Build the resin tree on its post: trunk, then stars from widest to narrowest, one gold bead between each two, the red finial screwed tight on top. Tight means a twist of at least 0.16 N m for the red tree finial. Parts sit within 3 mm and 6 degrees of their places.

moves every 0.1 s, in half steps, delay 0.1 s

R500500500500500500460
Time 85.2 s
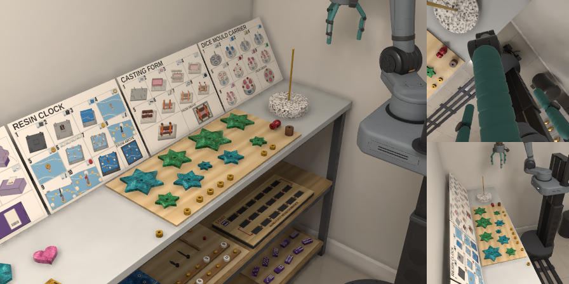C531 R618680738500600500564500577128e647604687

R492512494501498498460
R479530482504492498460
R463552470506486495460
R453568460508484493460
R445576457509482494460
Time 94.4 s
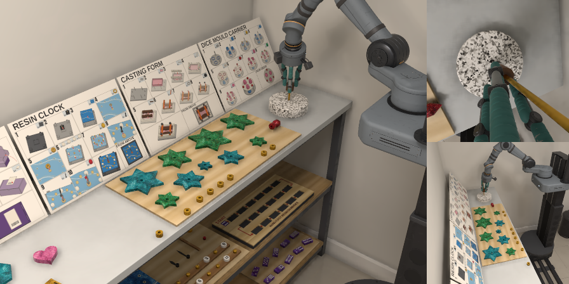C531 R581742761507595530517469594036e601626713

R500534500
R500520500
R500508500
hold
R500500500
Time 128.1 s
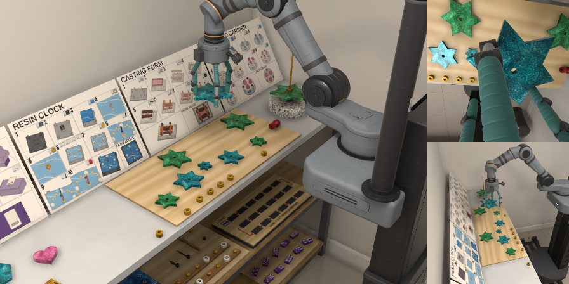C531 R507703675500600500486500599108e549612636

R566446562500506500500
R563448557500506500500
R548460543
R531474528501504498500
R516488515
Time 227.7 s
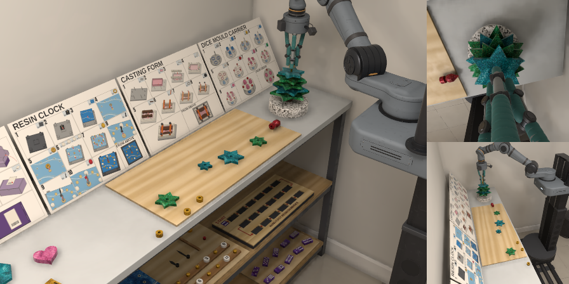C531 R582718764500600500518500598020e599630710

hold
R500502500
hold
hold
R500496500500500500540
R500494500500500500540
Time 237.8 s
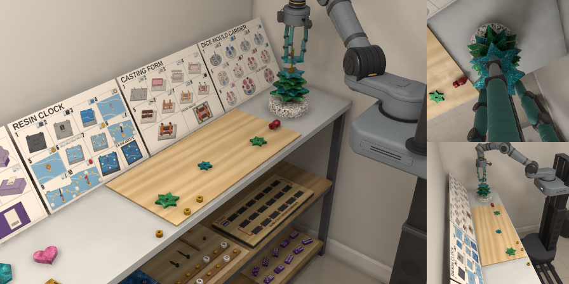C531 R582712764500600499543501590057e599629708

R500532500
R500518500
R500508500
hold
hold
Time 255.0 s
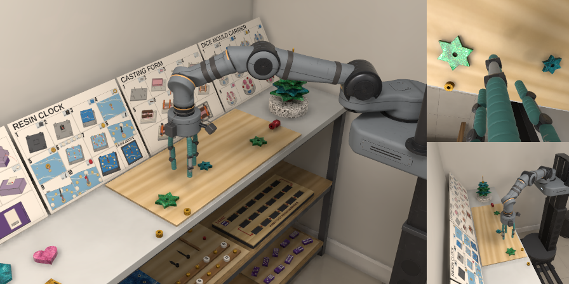C531 R481744622501600500466500594061e536652619

R498500499
hold
hold
B500501500
B500510500
B500525500
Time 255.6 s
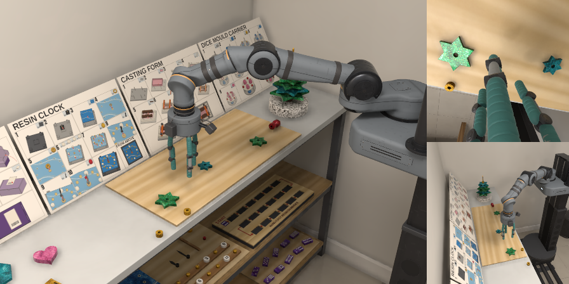C531 R480744622500600500466500594061e536652618

B500540500
B500546500
B500542500
B500531500
R506496509499500502500
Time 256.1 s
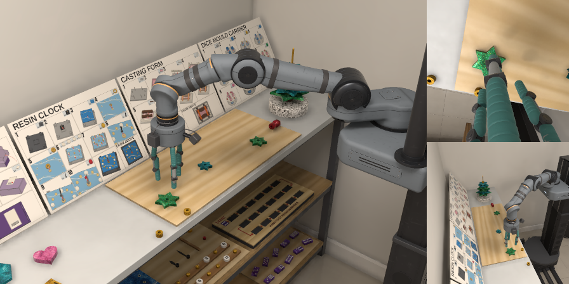C531 R466744605501600501465500594061e522652602

hold
hold
hold
hold
hold
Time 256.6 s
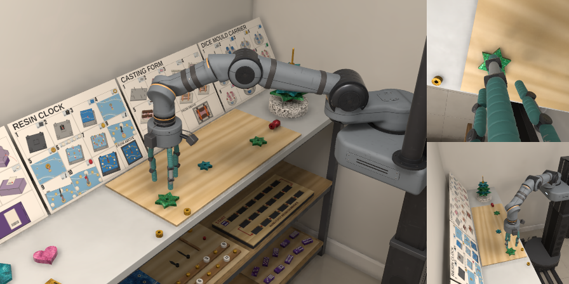C531 R466744605500600500466500594061e523651602

hold
hold
hold
hold
R501522498
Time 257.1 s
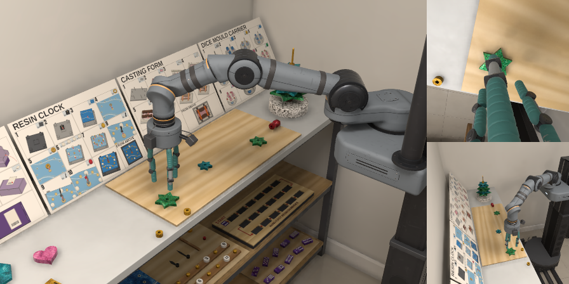C531 R466744605500600500465500594061e523651602

R501542498
R501558498
R498560499
R498552499
R498536499
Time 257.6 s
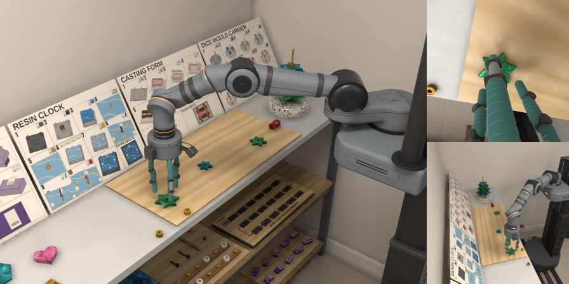C531 R467756605500600500465500594061e521661602

R498524499
R500516500
R499508502
hold
hold
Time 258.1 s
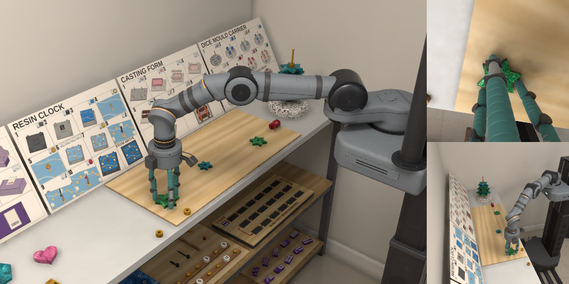C531 R466761605500600500465500594061e521664602

hold
R500500500500500500484
hold
hold
hold
hold
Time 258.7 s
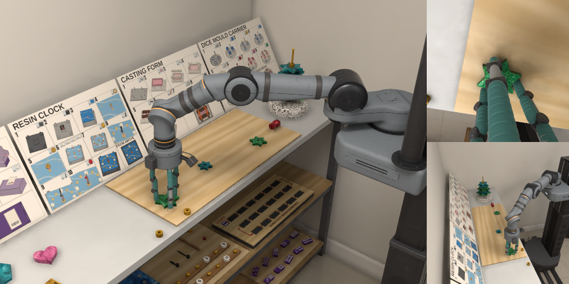C531 R466761605500600500465500594050e521664602

hold
R500500500500500500494
hold
R503488502
R507466508
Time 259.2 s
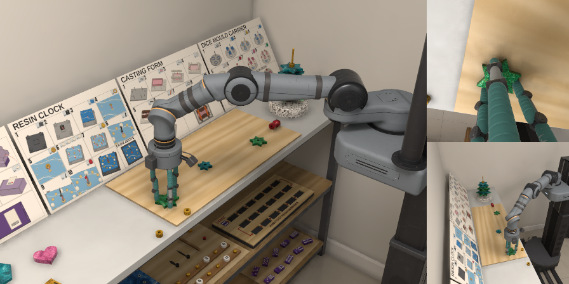C531 R466761605500600500465500594049e521663602

R518448526500502500500
R541444553500504500500
R554446575500506500500
R558450580500506497500
R559452581501504496500e533440542
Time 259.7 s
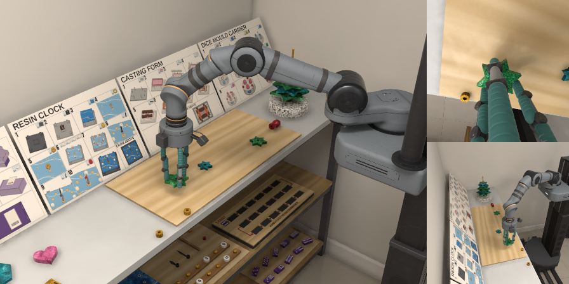C531 R477746619498600500469500595049e527641610

R559456581501504496500e536448542
R559456581500506497500e537454545
R560456584e541454545
R560458584501504498500e538458546
R558460583502506497500
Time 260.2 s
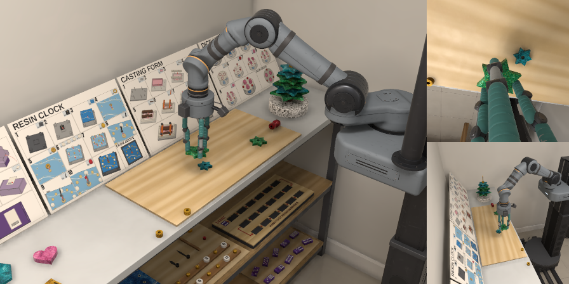C531 R493734642498600500473500596049e538627621

R557458585500506497500
R558458583500504497500
R558460583500504497500
R557460585501506498500
R558460583500506500500
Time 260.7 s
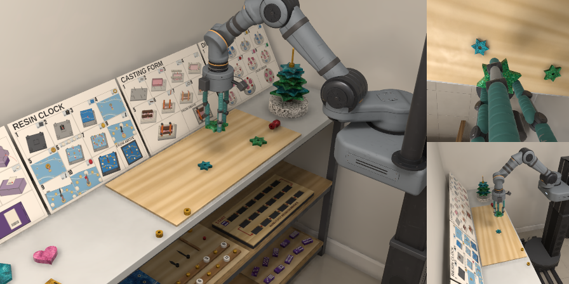C531 R509723664499600500477500597049e550618634

R558460583498504499500
R560460584500504497500
R557460585501506498500
R557460585500506500500
R558460583500504500500
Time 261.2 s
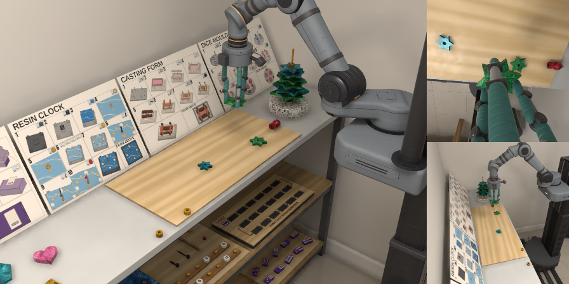C531 R525712687499600500482500598049e561613646

R558460586501504498500
R557460585501506498500
R557460585500506500500
R557462585500504500500
R558462586500504500500
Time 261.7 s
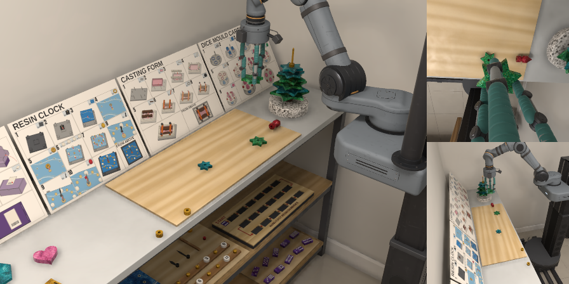C531 R541701709500600500486500599049e571612660

R557462585500506500500
R558462583500506500500
R556462582500504500500
R548468570500504500500
R533478552
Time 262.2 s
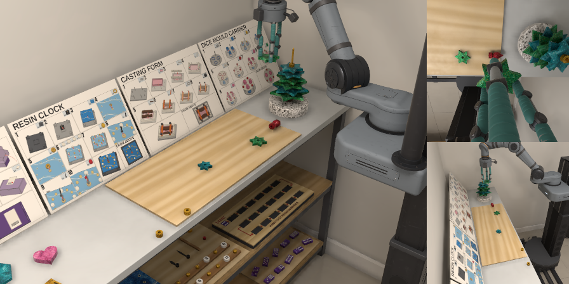C531 R557690731500600499491501600049e580616677

R519488529
R507494510
hold
hold
hold
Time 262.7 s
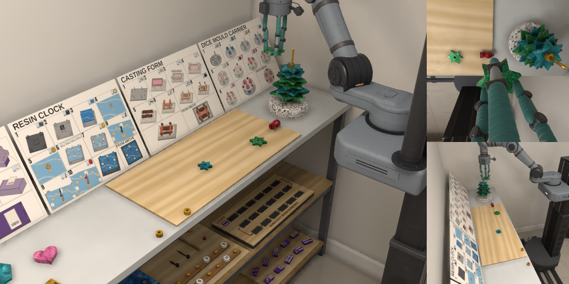C531 R559689735500600500491500600049e582618680

B500495500
B500483500
B500468500
B500458500
B500458499
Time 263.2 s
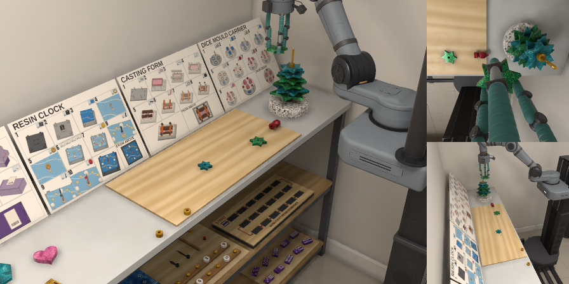C531 R566689743500600500491500600049e589617689

B500469499
B500487500
hold
hold
hold
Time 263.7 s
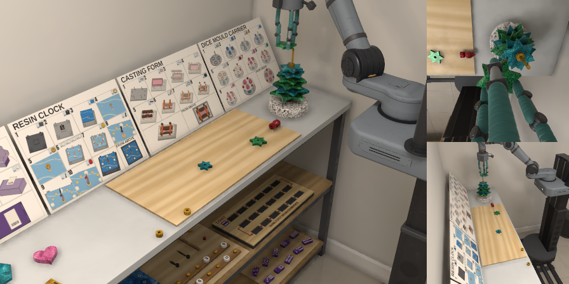C531 R571689749500600500491500600049e594618695

hold
hold
hold
hold
hold
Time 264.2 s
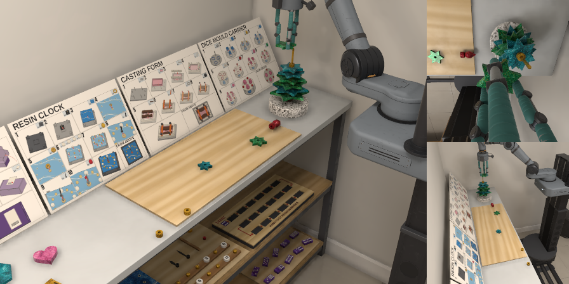C531 R572689750500600500492500600049e595618695

hold
R513502520
R526504539
R537508555
R539510559
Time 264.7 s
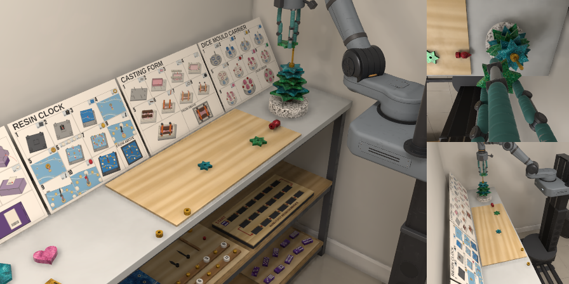C531 R576690757500600499492501600049e597622702

R533512549
R521516533
R508520516
R501522506
R500524500
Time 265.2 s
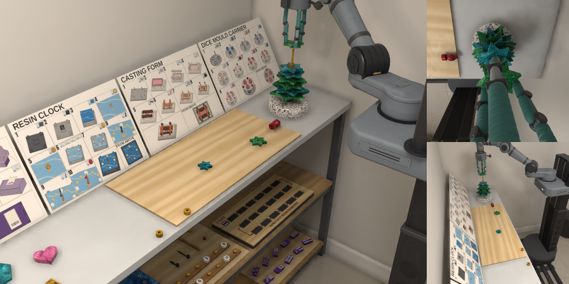C531 R581695764500600499492501600049e601627709

R500526500
R500536500
R500548500
R498556499
R500554500
